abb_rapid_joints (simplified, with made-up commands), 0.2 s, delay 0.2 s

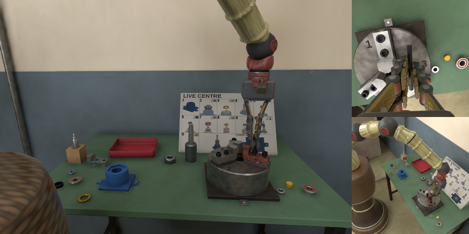R joints 39 50 11 66 0 51 -41, 613 -473 918, 1 -1 -100, 3 -100 1, 6. Torso joints 274. Base. Camera -81 -373 1168, 93 22 -28, 23 -97 -1
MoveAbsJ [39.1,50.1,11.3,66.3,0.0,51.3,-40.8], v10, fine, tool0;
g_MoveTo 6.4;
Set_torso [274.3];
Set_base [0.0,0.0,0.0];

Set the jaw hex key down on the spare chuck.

MoveAbsJ [38.2,47.8,12.6,68.8,0.2,50.1,-63.4], v50, fine, tool0;
g_MoveTo 0.0;
Set_base [0.1,0.0,0.0];
